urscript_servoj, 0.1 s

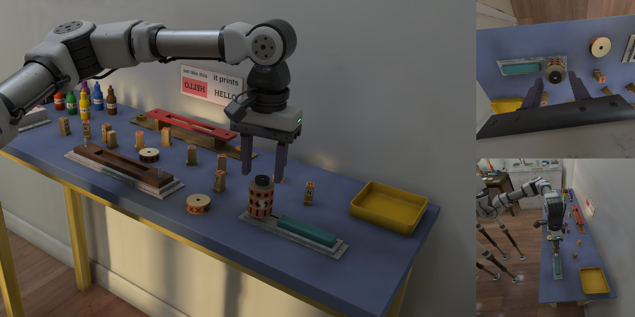R joints -30 103 80 100 75 97 91, 702 -188 102, 0 -1 -100, -28 96 -1, 50. Torso joints 521. Camera 135 -619 475, 68 59 -44, 67 -74 5
servoj([-0.5193, 1.8035, 1.3970, 1.7425, 1.3085, 1.6878, 1.5941])
rq_move(139)
set_torso([0.521])

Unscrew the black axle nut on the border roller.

servoj([-0.5187, 1.7815, 1.3962, 1.7528, 1.3323, 1.6909, 1.7695])
